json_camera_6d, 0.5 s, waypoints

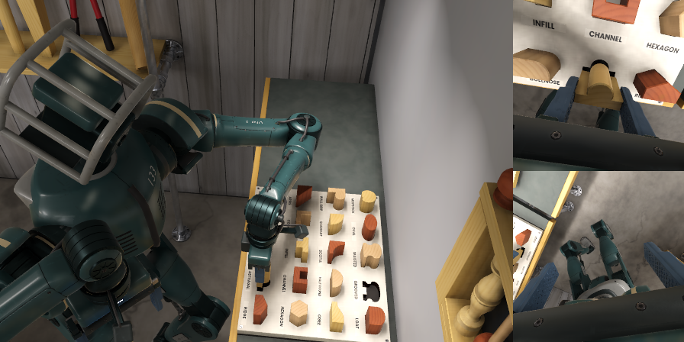R -209 241 802, -1 67 74, -77 46 -43, 110. L 12 224 1192, -1 67 74, -15 73 -67, 51. Base. Camera 1124, 1 -67 -74
{"right": {"position": [-0.209, 0.241, 0.802], "rotation": [0.633, 0.575, -0.518, -0.774, 0.464, -0.431], "gripper": 0.110}, "left": {"position": [0.012, 0.224, 1.192], "rotation": [0.989, 0.112, -0.093, -0.146, 0.731, -0.667], "gripper": 0.051}, "base": [0.000, 0.000, 0.000]}

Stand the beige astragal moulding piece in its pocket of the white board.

{"right": {"position": [-0.209, 0.241, 0.802], "rotation": [0.641, 0.570, -0.514, -0.768, 0.472, -0.434], "gripper": 0.110}, "left": {"position": [0.012, 0.231, 1.199], "rotation": [0.995, 0.078, -0.063, -0.100, 0.736, -0.669], "gripper": 0.038}, "base": [0.000, -0.001, 0.000]}
